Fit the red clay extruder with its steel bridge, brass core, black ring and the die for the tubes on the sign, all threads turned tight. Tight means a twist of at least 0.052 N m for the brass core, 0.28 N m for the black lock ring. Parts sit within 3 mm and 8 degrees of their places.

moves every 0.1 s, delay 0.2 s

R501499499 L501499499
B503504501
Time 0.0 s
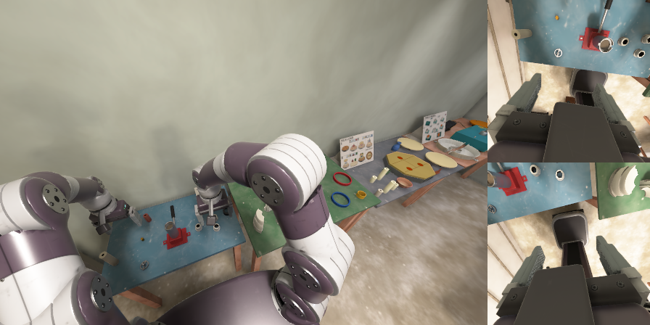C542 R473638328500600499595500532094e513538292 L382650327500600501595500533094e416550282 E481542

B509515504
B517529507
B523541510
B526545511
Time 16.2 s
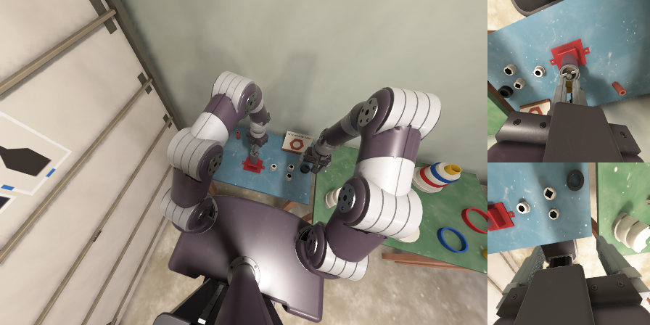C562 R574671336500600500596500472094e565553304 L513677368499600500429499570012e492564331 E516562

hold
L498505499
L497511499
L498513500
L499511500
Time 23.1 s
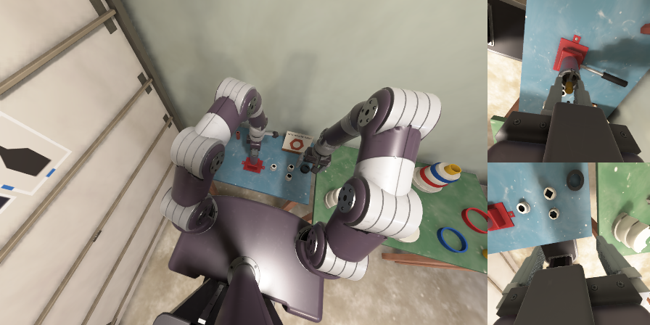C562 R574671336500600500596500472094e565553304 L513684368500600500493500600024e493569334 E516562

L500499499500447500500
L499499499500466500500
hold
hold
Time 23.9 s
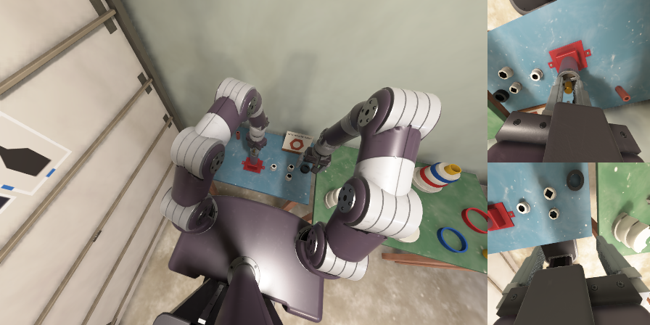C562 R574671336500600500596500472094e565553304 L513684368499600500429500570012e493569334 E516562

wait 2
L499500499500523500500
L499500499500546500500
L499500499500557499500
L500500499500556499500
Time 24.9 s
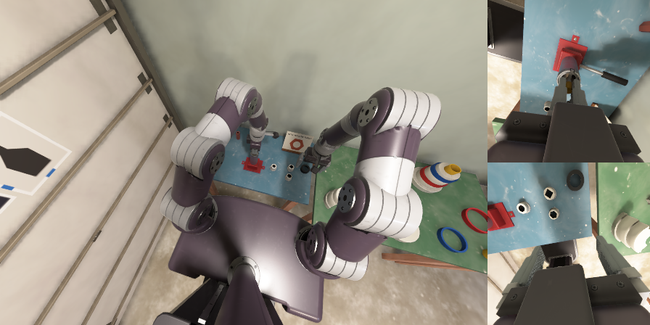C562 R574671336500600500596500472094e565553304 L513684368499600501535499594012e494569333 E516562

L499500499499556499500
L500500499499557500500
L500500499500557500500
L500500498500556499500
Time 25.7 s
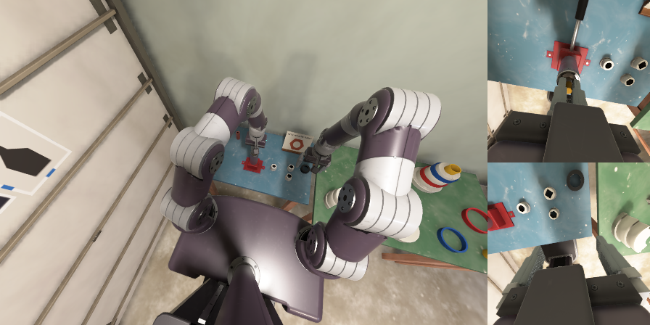C562 R574671336500600500596500472094e565553304 L513684368501600501594499467012e493569333 E516562

L499500499500557500500
L499500499500556500500
L499500499499557500500
L499500499499557500500
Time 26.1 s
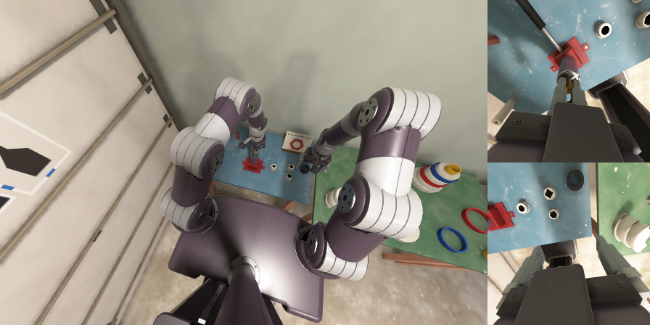C562 R574671336500600500596500472094e565553304 L513684369501600500530500405012e493569334 E516562

L499500499500557500500
L499500499500554500500
L499500499500541500500
L499500499500527500500
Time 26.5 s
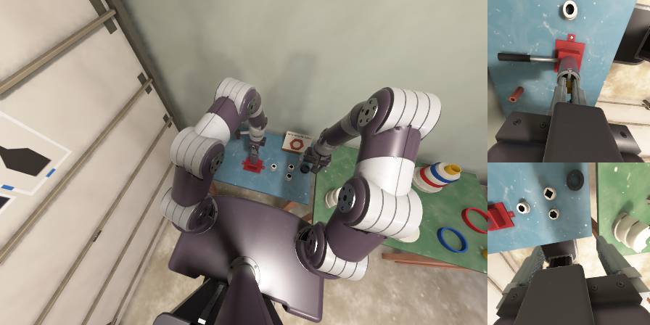C562 R574671336500600500596500472094e565553304 L513684368500600500451500413012e493570334 E516562

L499500499500520500500
L499500499500519500500
L499500499500519500500
L499500499500521500500
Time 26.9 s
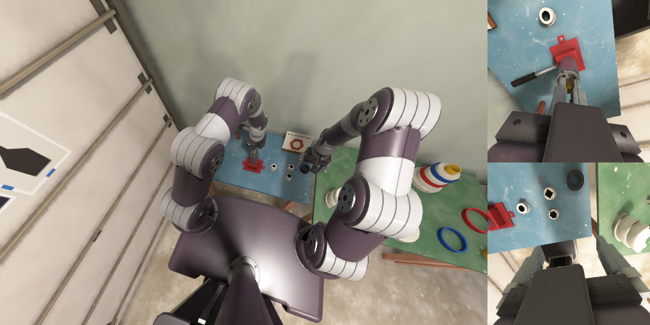C562 R574671336500600500596500472094e565553304 L513684368500600500424500435012e493570334 E516562

L499500499500534500500
L499500499500547500500
L499500500500554500500
L500500500500553500512
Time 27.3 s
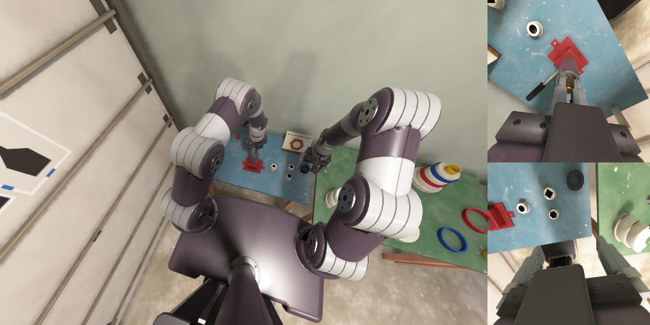C562 R574671336500600500596500472094e565553304 L513684368500600500402500478012e493569334 E516562

L500500500500534500500
L500500499500513500500
L499499499
L499499499500496500500
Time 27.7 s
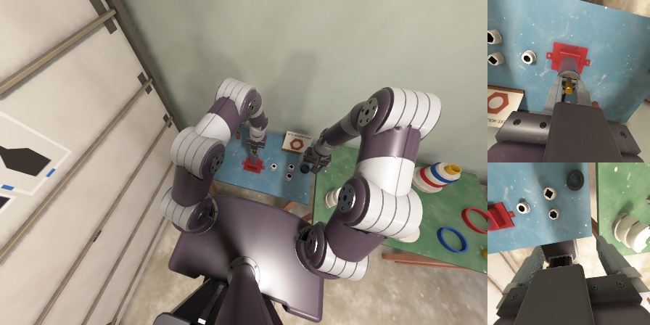C562 R574671336500600500596500472094e565553304 L513685368499600500404500529024e493570334 E516562

L499499499500477500500
L500499499500456500500
L500499499500445500500
L500499500501443501500
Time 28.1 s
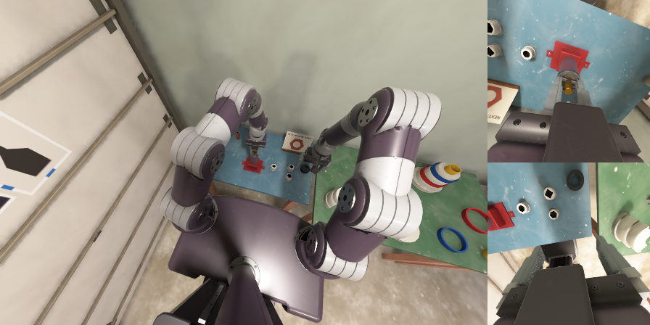C562 R574671336500600500596500472094e565553304 L513685368500600499400500497024e493570334 E516562

L499499500501443501500
L500499499500443500500
L499499499500444500500
L499499499500444501500
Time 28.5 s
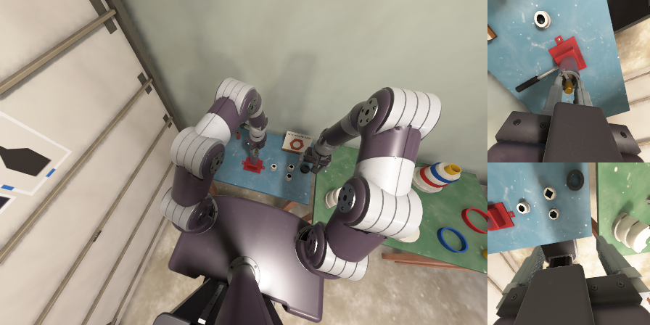C562 R574671336500600500596500472094e565553304 L513685368500600500428500431024e493570334 E516562

L500499499500443501500
L500500499500443500500
L500500500501444500500
L499499500501444501500
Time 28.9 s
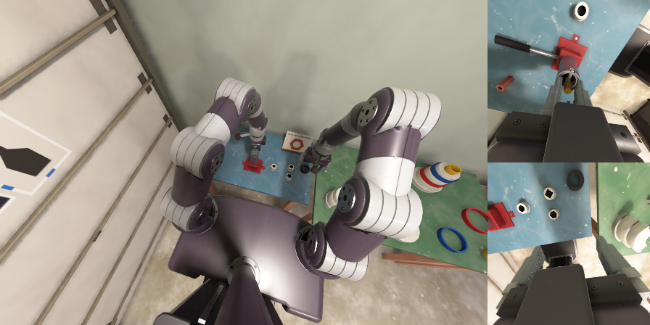C562 R574671336500600500596500472094e565553304 L513685368501600499512499401024e493570334 E516562

L500499499500444501500
L500499499500444500500
L500499499500443500500
L499499499500443500500
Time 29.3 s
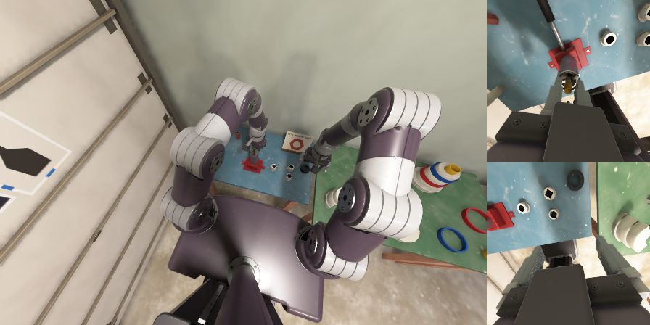C562 R574671336500600500596500472094e565553304 L513685368500600500581500441024e493570334 E516562

L499499500501444500500
L499499500501443500500
L500499499500443500500
L500499499500443501500
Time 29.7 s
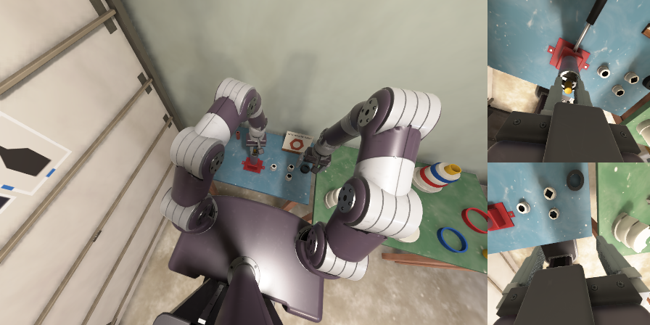C562 R574671336500600500596500472094e565553304 L513685369500600501598500520024e493569334 E516562

L499499499500444501500
L499499499501444500500
L499499499501444500500
L500499499500444500500
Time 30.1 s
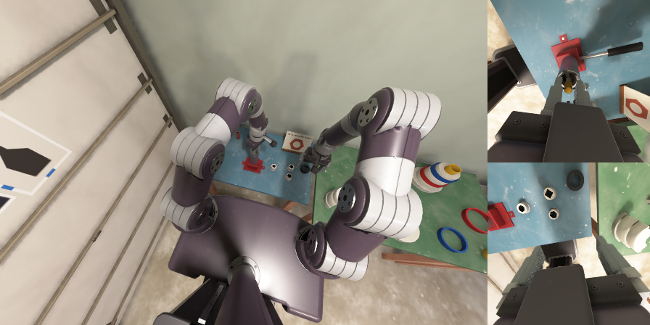C562 R574671336500600500596500472094e565553304 L513685368500600500551500586024e493570333 E516562

L500499499500444500500
L499500500500443501500
L499500499501443501500
L500499499501447501500
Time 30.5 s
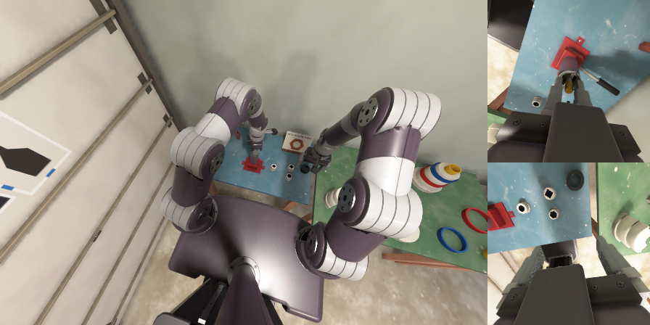C562 R574671336500600500596500472094e565553304 L513685368499600500472500596024e493570334 E516562

L500499499500466500500
hold
L499499499500498500500
L499499499500500500476
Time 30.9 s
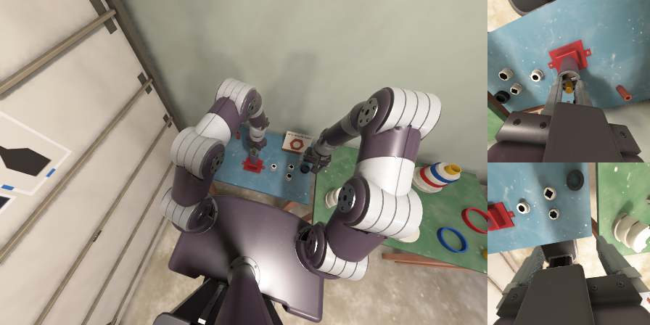C562 R574671336500600500596500472094e565553304 L513685369500600499429500570024e493570334 E516562

hold
hold
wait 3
L500499499501523500500
L500499499500546500500
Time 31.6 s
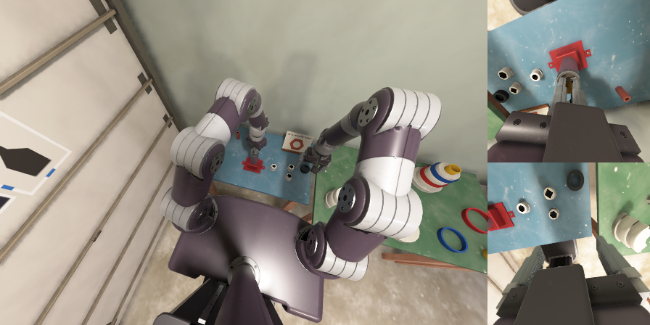C562 R574671336500600500596500472094e565553304 L513685368500600499429500570012e493570334 E516562

L499500499500556500500
L499500499500556499500
L499500499500556499500
L499500499499557499500
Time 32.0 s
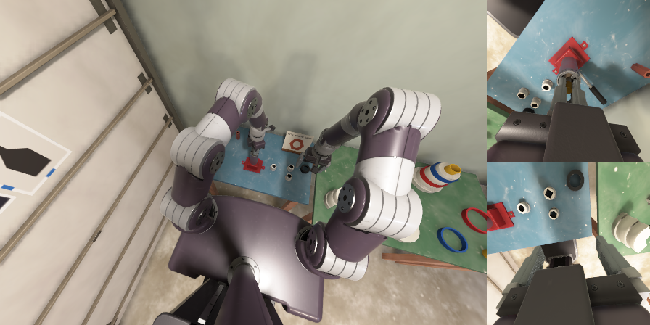C562 R574671336500600500596500472094e565553304 L513685368499600500474500597012e493570334 E516562

L500500499499557500500
L500500499500556500500
L500500499500557499500
L499500499499556499500
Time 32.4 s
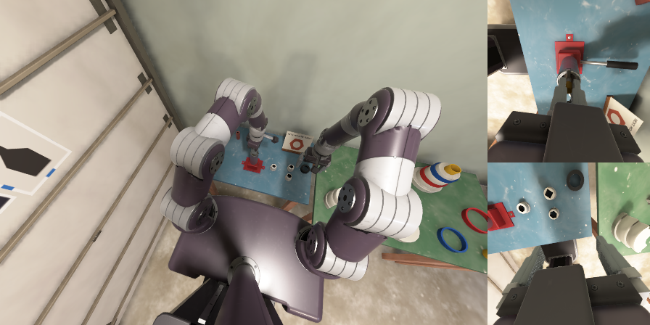C562 R574671336500600500596500472094e565553304 L513685368499600501562500579012e493570333 E516562

Re500501500 L499500499499556500500e501499504
L500500499499557500500
L500500499500557500500
L500500499500556499500
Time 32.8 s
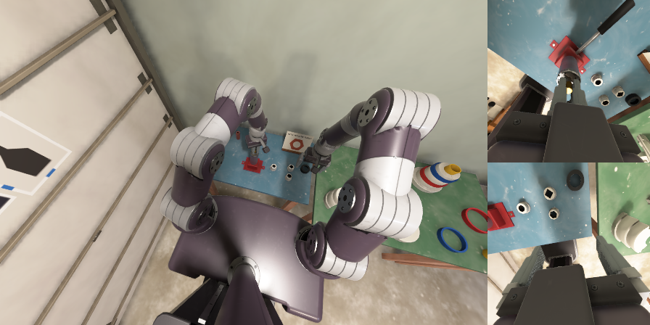C562 R574671336500600500596500472094e565553304 L513685368500600501600500508012e494569334 E516562

L499500499499556499500
L499500499499556500500
L500500499500557500500
L500500499500557500500
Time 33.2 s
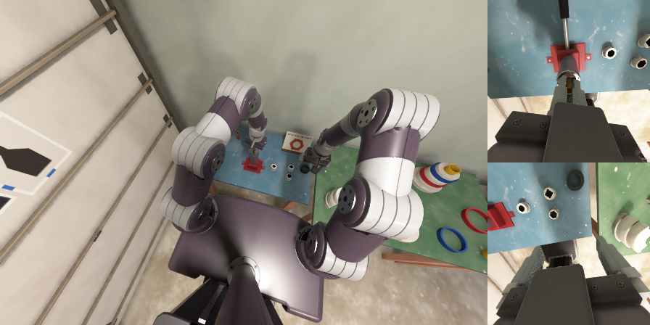C562 R574671336500600500596500472094e565553304 L513685368501600500574499432012e493569334 E516562

L499500499500557500500
L499500499500556500500
L499500499500556500500
L499500499499556500500
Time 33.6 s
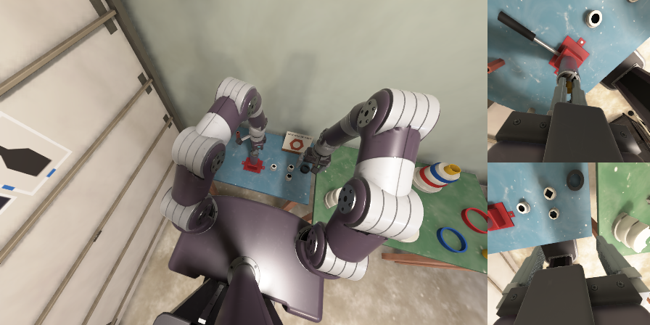C562 R574671336500600500596500472094e565553304 L513685369501600500510500400012e493570334 E516562

L499500499499556500500
L499500499500556499500
L499500499500557499500
L499500499500557500500
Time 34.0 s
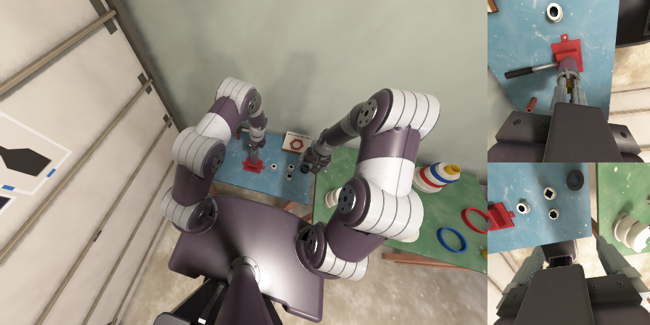C562 R574671336500600500596500472094e565553304 L513685368500600499427499432012e493570334 E516562

L500500499500556500500
L500500499500552500512
L499500499500533500500
L499500500500513500500
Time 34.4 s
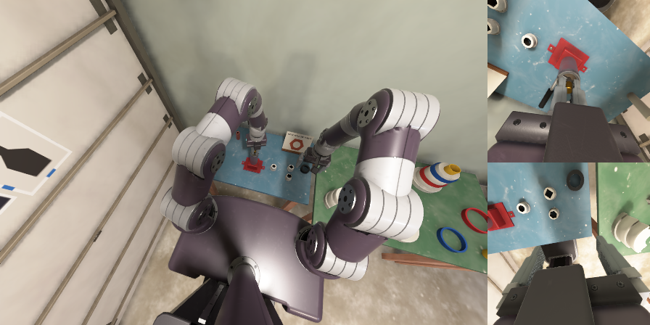C562 R574671336500600500596500472094e565553304 L513685368500600499400500507012e494570334 E516562

hold
L500499499500496499500
L500499499500477500500
L500499499501457500500
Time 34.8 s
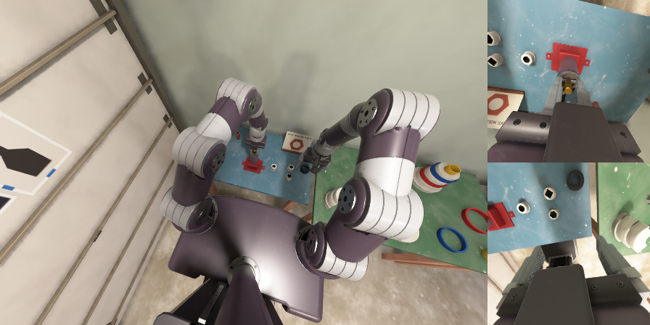C562 R574671336500600500596500472094e565553304 L513685368499600499404499527024e494570334 E516562

L500499499501447500500
L499499499500446500500
L499499500500446501500
L500499500500445501500
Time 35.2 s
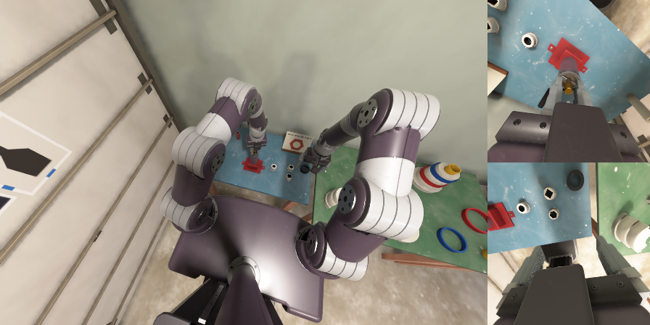C562 R574671336500600500596500472094e565553304 L513685368500600500405500467024e493570334 E516562

L500499499500446500500
L500499499500445500500
L499499499500445501500
L499499499500445501500
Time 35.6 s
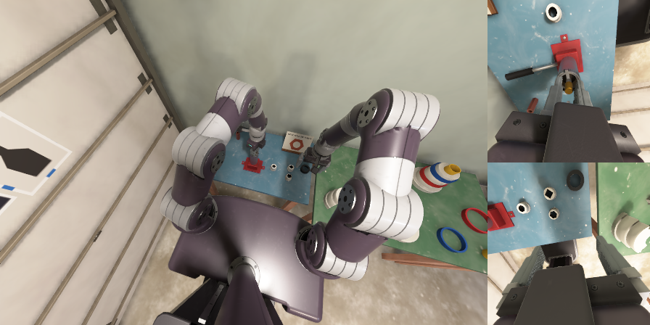C562 R574671336500600500596500472094e565553304 L513685368501600499457500409024e493570334 E516562

L500499499501445501500
L500499499501446500500
L500499499500446500500
L499499500500445500500
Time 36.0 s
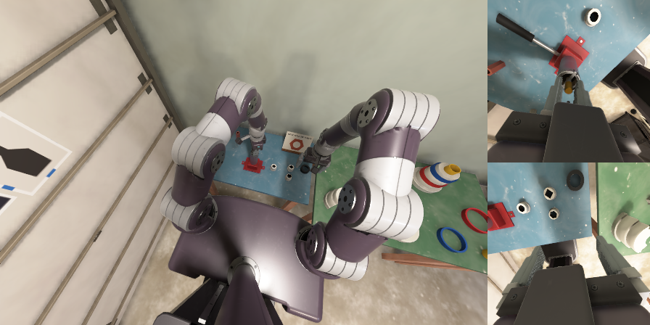C562 R574671336500600500596500472094e565553304 L513685368500600500535500406024e493570334 E516562

L499500500500445501500
L499500499500448500500
L500499499500468500500
L500499499500488500500
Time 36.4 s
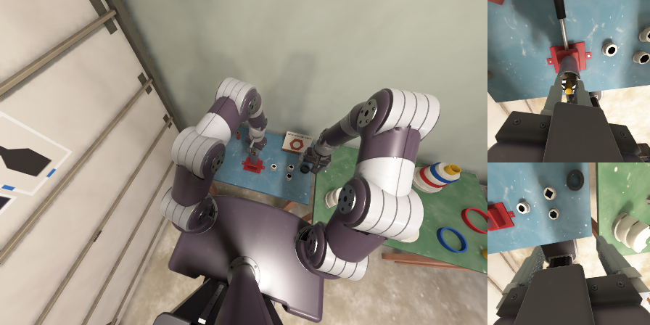C562 R574671336500600500596500472094e565553304 L513685368500600500592500460024e493570334 E516562

L500499499500498500500
L499499499500500500476
hold
hold
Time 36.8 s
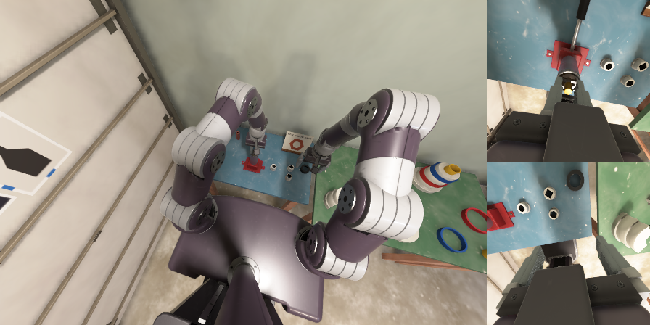C562 R574671336500600500596500472094e565553304 L513685368500600500598500479021e493570334 E516562

hold
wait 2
L500499499500522500500
L500499499500544499500
L500499499500554499500
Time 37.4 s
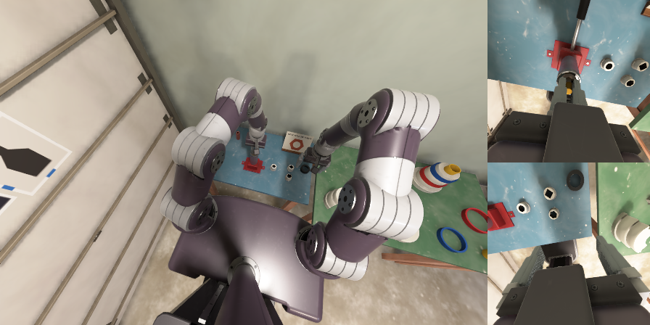C562 R574671336500600500596500472094e565553304 L513685368500600500597500476012e493570334 E516562

L499499499500555500500
L499499499500555500500
L500499499500555499500
L500499499500555499500
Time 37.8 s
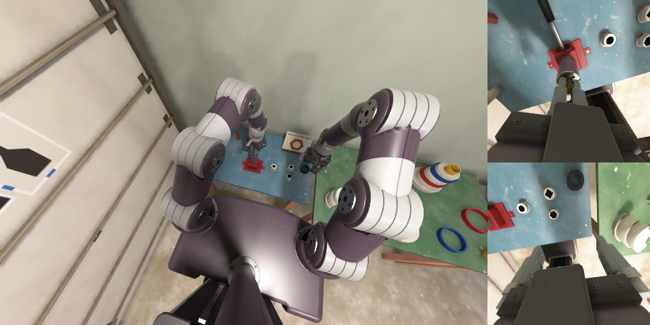C562 R574671336500600500596500472094e565553304 L513685368500600500552500414012e493570334 E516562

L499500499500555500500
L500499499500498500500
L500499499
hold
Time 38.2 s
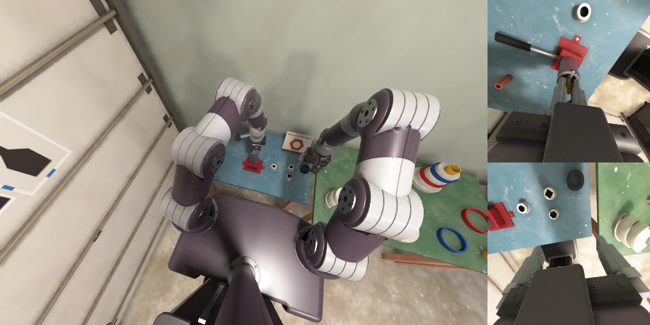C562 R574671336500600500596500472094e565553304 L513685368500600500483500401012e493570334 E516562

hold
hold
L500499499500505499500
L500499499500511499500
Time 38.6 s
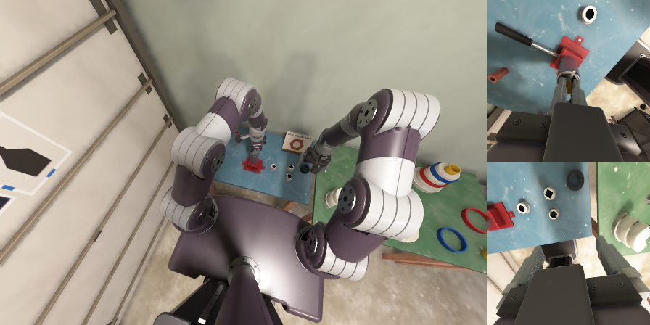C562 R574671336500600500596500472094e565553304 L513685368500600500507500400012e493570334 E516562

L500499499500514500500
L500499499500514500500
L500499499500509500500
hold
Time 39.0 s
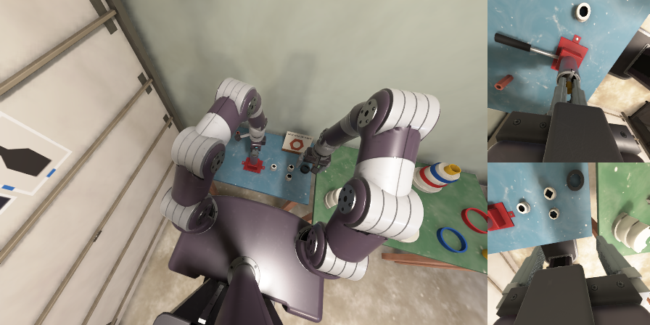C562 R574671336500600500596500472094e565553304 L513685368500600500489500401012e493570334 E516562

hold
L500499499500505499500
L500499499500509499500
L500499499500507500500
